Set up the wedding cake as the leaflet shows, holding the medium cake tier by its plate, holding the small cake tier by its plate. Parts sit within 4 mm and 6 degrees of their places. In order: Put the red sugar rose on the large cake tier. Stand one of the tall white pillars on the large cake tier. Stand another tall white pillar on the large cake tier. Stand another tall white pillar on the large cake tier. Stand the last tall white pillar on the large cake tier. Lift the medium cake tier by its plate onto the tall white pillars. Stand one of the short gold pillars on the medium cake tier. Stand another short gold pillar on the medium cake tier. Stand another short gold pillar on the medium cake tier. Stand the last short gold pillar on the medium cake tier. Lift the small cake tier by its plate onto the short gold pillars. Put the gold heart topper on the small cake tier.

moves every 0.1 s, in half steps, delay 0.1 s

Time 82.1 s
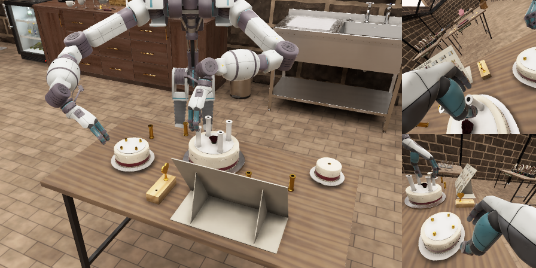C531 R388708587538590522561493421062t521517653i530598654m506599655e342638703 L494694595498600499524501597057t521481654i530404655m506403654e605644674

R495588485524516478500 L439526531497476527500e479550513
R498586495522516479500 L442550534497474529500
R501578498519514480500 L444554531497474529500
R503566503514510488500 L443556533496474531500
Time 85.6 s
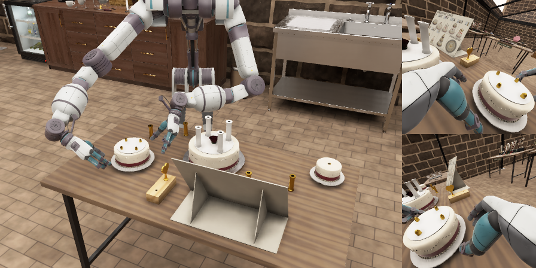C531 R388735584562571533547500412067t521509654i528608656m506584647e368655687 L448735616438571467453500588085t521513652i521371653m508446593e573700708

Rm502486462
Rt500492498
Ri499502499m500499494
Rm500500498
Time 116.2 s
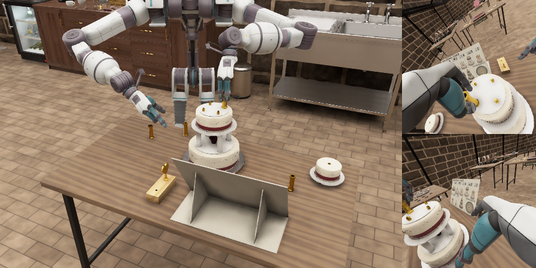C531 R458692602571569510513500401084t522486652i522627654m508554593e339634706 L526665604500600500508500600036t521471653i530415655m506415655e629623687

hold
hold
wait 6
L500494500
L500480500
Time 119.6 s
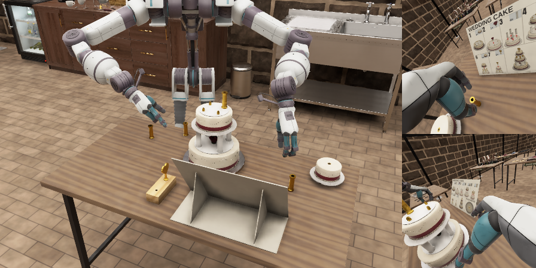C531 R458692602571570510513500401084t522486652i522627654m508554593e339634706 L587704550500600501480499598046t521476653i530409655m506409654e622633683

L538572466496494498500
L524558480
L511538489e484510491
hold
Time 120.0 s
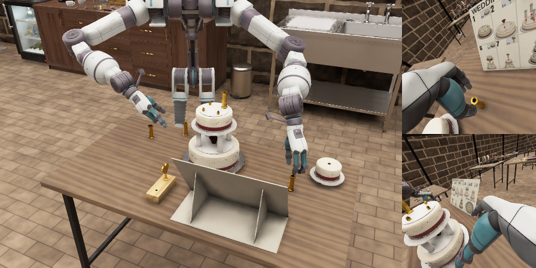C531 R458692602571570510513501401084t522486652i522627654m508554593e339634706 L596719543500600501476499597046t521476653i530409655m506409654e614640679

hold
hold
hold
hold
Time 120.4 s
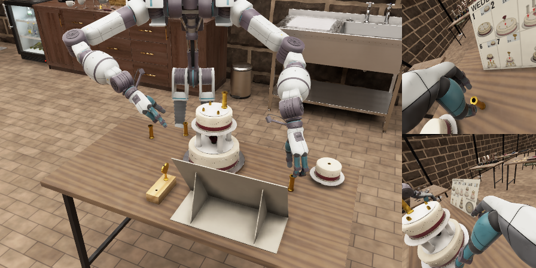C531 R458692602571569510513500401084t522486652i522627654m508554593e339634706 L596721543500600500476500597046t521476653i530409655m506409654e613640678

L500518500t500496500i499501500m500502500
L499534502t500493500i499505500m500505500
L498550504
L500550500t500495500i500505500m500505500
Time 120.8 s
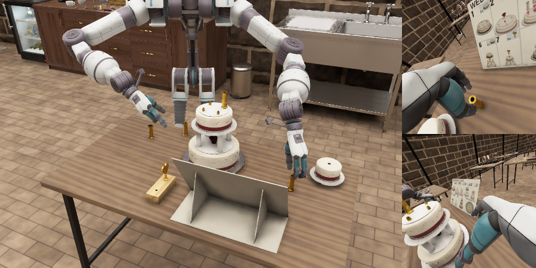C531 R458692602571569510513500401084t522486652i522627654m508554593e339634706 L596725543500600500476500597042t521473653i530410655m506411654e612641678

L500546500t500496500i500505500m500505500
L498534499t500496500i500505500m500505500
L500516500t500496500i500505500m500505500
Lt500496500i500505500m500505500
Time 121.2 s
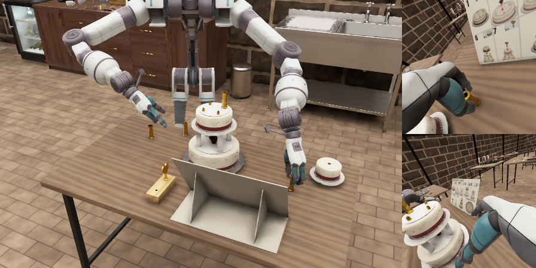C531 R458692602571569510513500401084t522486652i522627654m508554593e339634706 L596734543500600500476500597029t521467653i530417655m506417654e608646677

Lt500496500i500505500m500505500
Lt500496500i500505500m500505500
Lt500496500i500505500m500505500
Lt500496500i500505500m500505500
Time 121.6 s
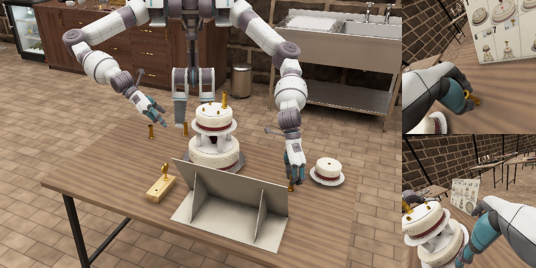C531 R458692602571569510513500401084t522486652i522627654m508554593e339634706 L596734543500600500476500597019t521462653i529423655m506423655e608646677

Lt500495500i500505500m500505500
Lt500500499i500503500m500505500
Lt500497499i500502499m500501499
L500498500t500492497i500504498m500501498
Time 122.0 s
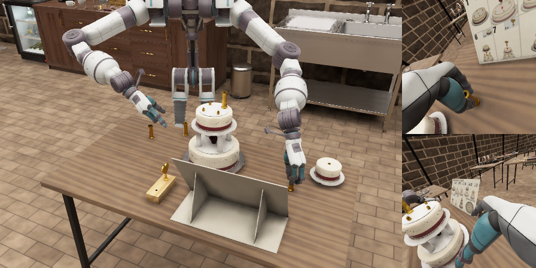C531 R458692602571569510513500401084t522486652i522627654m508554593e339634706 L596734543500600500476500597012t521460654i530427655m506428655e608646677

L500482500t501487497i500506498m500501499
L497458503t501487497i500507498m500503499
L486430507e533468509
L472416516t501490497i500508497m500505498e538462514
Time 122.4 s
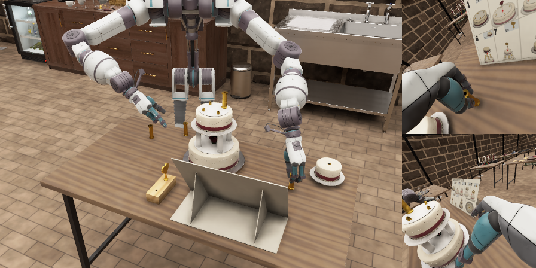C531 R458692602571569510513500401084t522486652i522627654m508554593e339634706 L596731543500600500476500597010t521458653i530427655m506427655e610644678

L455412525502506501500e541462517
L440418534502510501500e537468520
L430426538502512501500e534474518
L425426540502512501500e528474516
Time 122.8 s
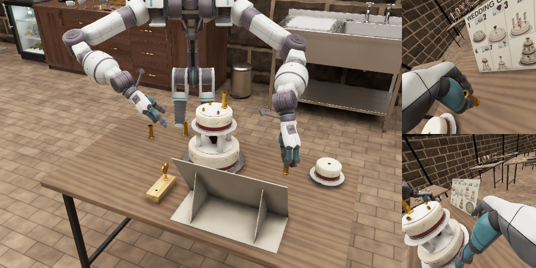C531 R458692602571569510513501401084t522486652i522627654m508554593e339635706 L587713548501600500479500598009t521458653i530427654m506428654e618637681

L421430543502512501500e523476512
L421430543502512501500e518476510
L421430543501514503500e513478505
L424430542501514503500e510478502
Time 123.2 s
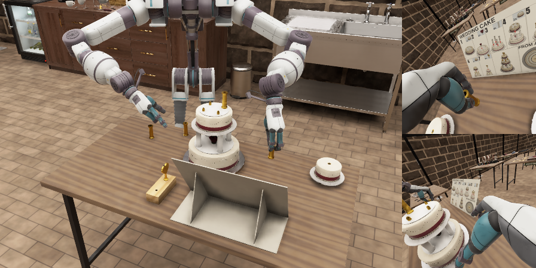C531 R458692602571569510513500401084t522486652i522627654m508554593e339635706 L572699557501600499487501599009t521458653i530428654m506428654e624632684

L424432542502512501500e505478498
L422432541502512501500e501480492
L420428541502512501500e499478491
L421432543502512501500
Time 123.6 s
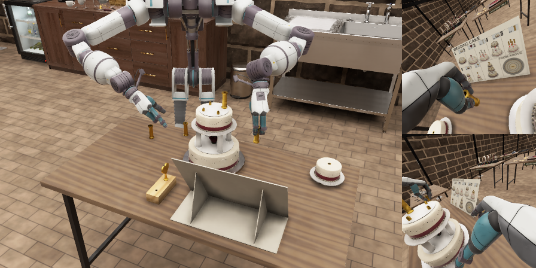C531 R458692602571569510513500401084t522486652i522627654m508554593e339634706 L556684566501600499496501600009t521458653i530428654m506428654e626628685

L421428543502514501500
L421430543502514501500
L422430541502512501500
L422432541502512501500e484474476
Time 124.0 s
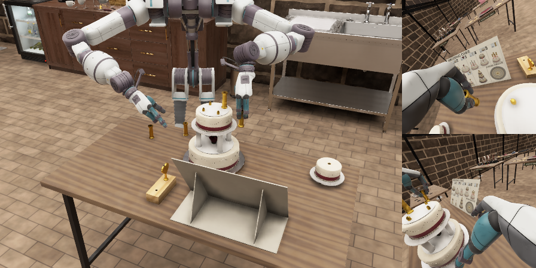C531 R458692602571569510513500401084t522486652i522627654m508554593e339634706 L541670575501600499505501600009t521458653i530428654m506428654e625624682

L425438540502510501500
L431448536502506501500
L447474528
L466502518
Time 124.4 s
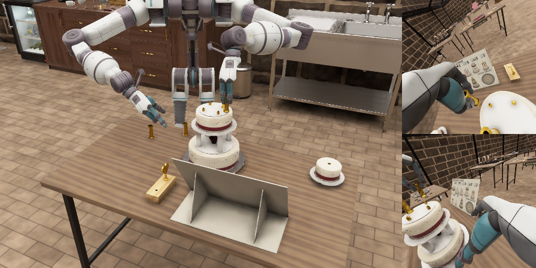C531 R458692602571569510513500401084t522486652i522627654m508554593e339635706 L525657583500600499512501599009t521458653i530428654m506428654e621620678

L485512509
hold
L500498500
hold
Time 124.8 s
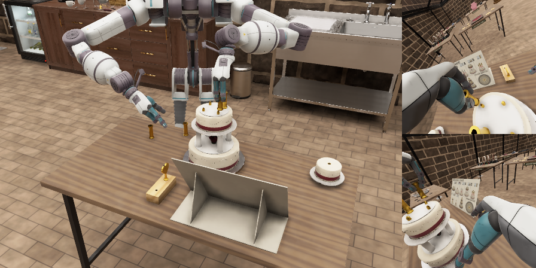C531 R458692602571569510513500401084t522486652i522627654m508554593e338635706 L521658586500600500512500599009t521458653i530428654m506428654e619621676

hold
hold
L500502500
hold
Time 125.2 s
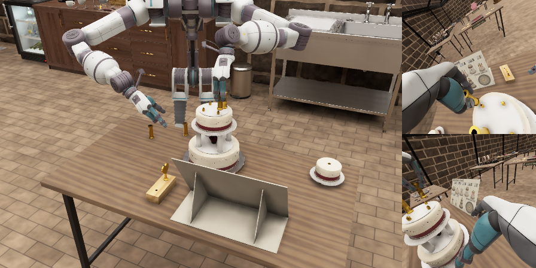C531 R458692602571569510513500401084t522486652i522627654m508554593e339635706 L521657586500600500512500599009t521458653i530428654m506428654e619621676

L500502500
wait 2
L497502501
L496504505
L495508507
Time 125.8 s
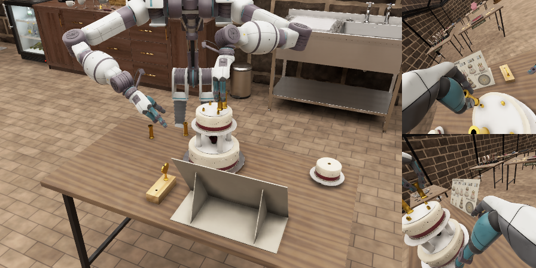C531 R458692602571569510513500401084t522486652i522627654m508554593e339635706 L521658586500600500512500599009t521458653i530428654m506428654e619621676

L497508507
L497508507
L495506507
L495508507
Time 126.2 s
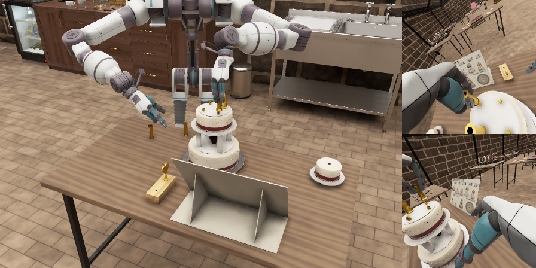C531 R458692602571569510513500401084t522486652i522627654m508554593e339635706 L520660588500600500512500599009t521458653i530428654m506428654e619622676

L496508505
L498510504
L499510502
L499512502
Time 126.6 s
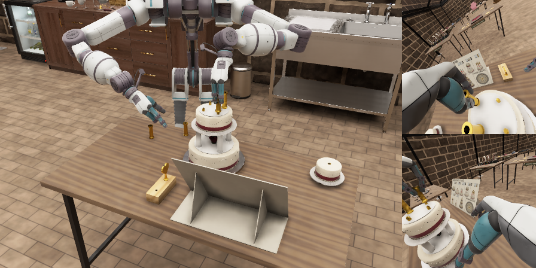C531 R458692602571569510513500401084t522486652i522627654m508554593e339635706 L519661588500600500512500599009t521458653i530428654m506428654e619623677

L500512500
L500512500
L500512500
L500512500
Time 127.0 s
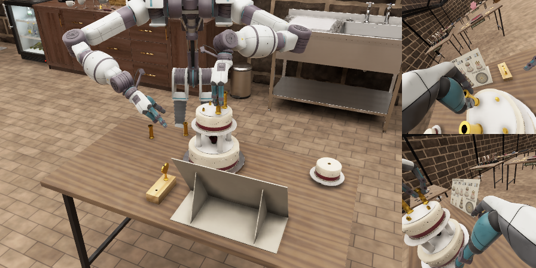C531 R458692602571569510513500401084t522486652i522627654m508554593e339635706 L519664589500600500512500599009t521458653i530428654m506428654e619624677

L500512500e502498501
L500510500
L500500500
hold
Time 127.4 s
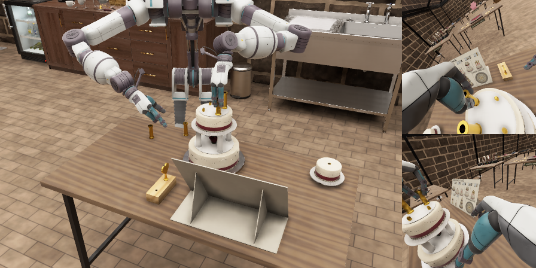C531 R458692602571569510513500401084t522486652i522627654m508554593e339635706 L519665589500600500512500599009t521458653i530428654m506429654e619624677

hold
hold
hold
L500500500
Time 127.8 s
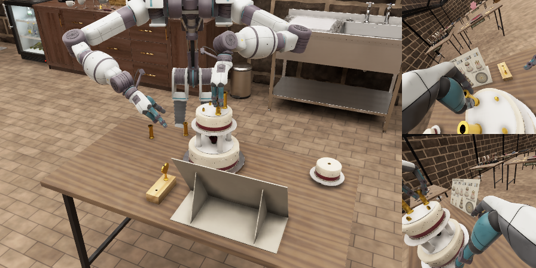C531 R458692602571569510513500401084t522486652i522627654m508554593e338635706 L519665589500600500512500599009t521458653i530428654m506429654e619624677

R500494500 Lt501493498i499504499m500502499
R499478502 Lt500498500i500501500m500501500
R496458505 Lt500501500i500499500m500499500
R487436510
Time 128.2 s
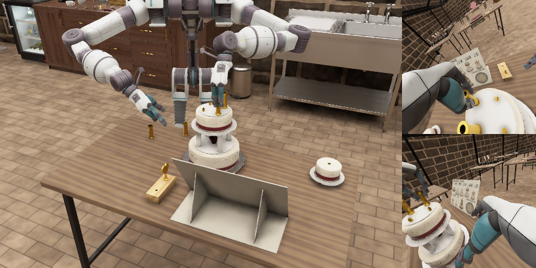C531 R457689602571569510513500401084t522486652i522627654m508554593e338634707 L519665588500600500512500599011t521459653i530427654m506428654e619624677

R477422519 Lt500501500i500499500m500499500
R465416531 Li500499500m500498500
R454422544e460450550 Lt500504500i500496500m500495500
R446428551 Lt500508500i500491500m500489500
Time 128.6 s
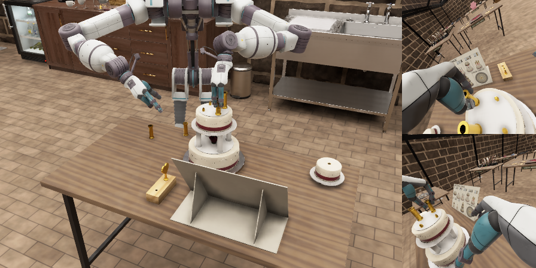C531 R452673607571570509513500401084t522486652i522627654m508554593e333627712 L519665588500600500512500599014t521461653i530426654m506427654e619624677

R441432553 L500496500t500511500i500489500m500488500
R438440556 L500484500t500511500i500488500m500488500
R438442554 L500470500t500511500i500488500m500489500
R442444552 L500458500t500511500i500488500m500489500
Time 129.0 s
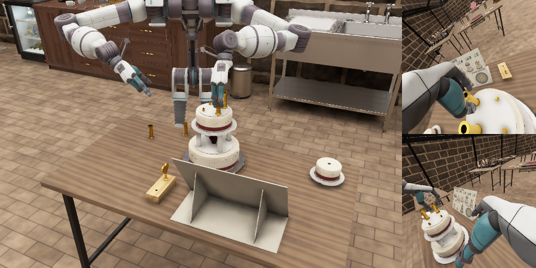C531 R440660618571570509513500401084t522486652i522627654m508554593e324618726 L519663588500600500512500599038t521472653i530413654m506413654e619623677

R450452546 L500450500t500510500i500490500m500489500
R461462536 L500436500
R476474522 L498430499
R487488510 L499440497
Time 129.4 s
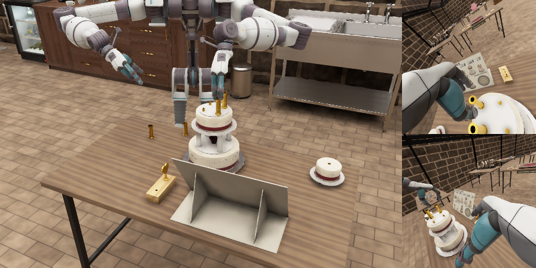C531 R430650627571569509513500401084t522486652i522627654m508554593e319611740 L519652589500600500512500599061t521483653i530402654m505401654e619620676

L501456498
L501480498
hold
hold
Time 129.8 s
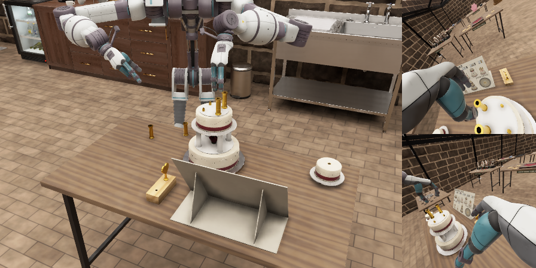C531 R429650628571569510513500401084t522486652i522627654m508554593e319610742 L519644588500600500512500599062t521483653i530402654m505400654e618616674

hold
hold
B500502500
B500504499
B499507498
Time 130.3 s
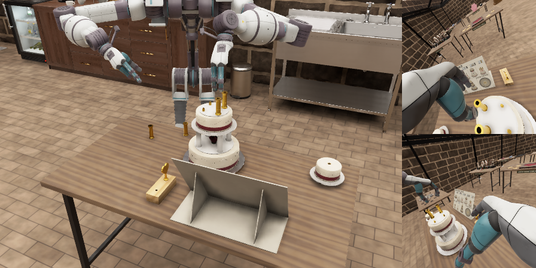C531 R429650628571569510513500401084t522486652i522627654m508554593e319610742 L519644588500600500512500599062t521483653i530402654m505400654e618616674

B499510497
B499514497
B499516497
B499518496
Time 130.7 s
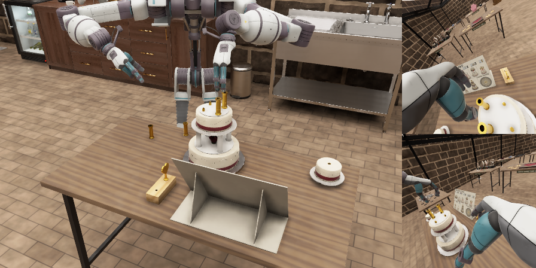C531 R433649629572569509512500401084t522486652i522627654m508554593e322610743 L522644588500600500513500599062t521483653i530402654m505400654e621616673

B499521495
B499524495
L502500501 B498526494
B498528494
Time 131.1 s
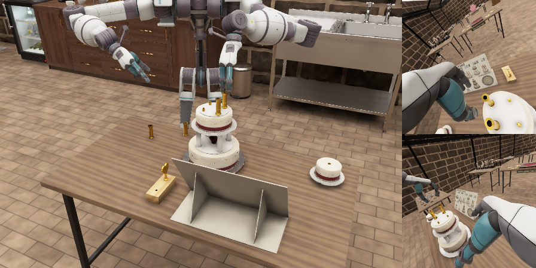C531 R440650629572569508511500401084t522486652i522627654m508554593e331610745 L529644588500600500514500599062t521483653i530402654m505400654e629616672

B498530493
B498532493
B498533492
B498535492
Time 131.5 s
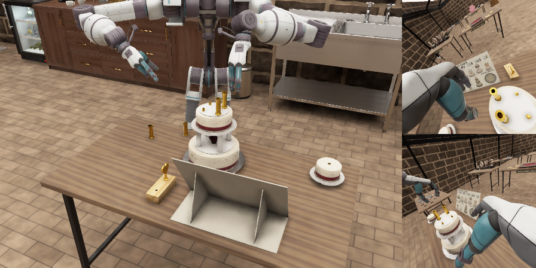C531 R450650631572569507509500400084t522486652i522627654m508554593e342610749 L538644588500600500516500599062t521483653i530402654m505400654e639616670

B498537492
B497539492
B497539491
B498540491
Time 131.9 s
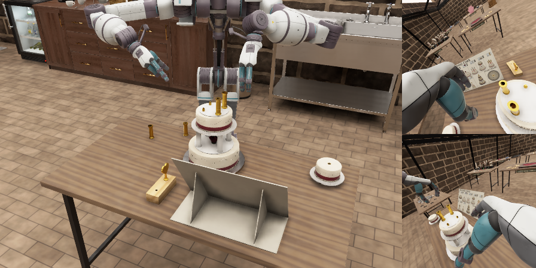C531 R462650632572569505507500400084t522486652i522627654m508554593e357610752 L549644587500600500518500598062t521483653i530402654m505400654e652616666

B498541491
B497542491
B497542490
B498542490
